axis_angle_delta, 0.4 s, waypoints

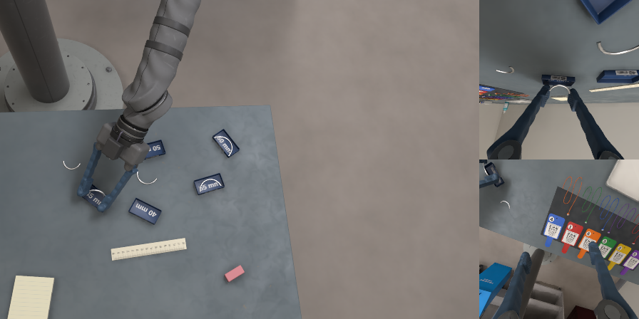R 420 -341 206, 0 0 -100, 2 -100 0, 124. L 667 -146 36, 27 -72 -64, 96 28 9, 40. Camera 982 -226 1110, -18 34 -92, 60 78 17

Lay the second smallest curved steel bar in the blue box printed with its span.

right position: 0.0 0.0 0.0
left position: 0.0 0.0 -0.7; rotation: 0.14 -0.65 0.75 0.6; gripper: 3.7
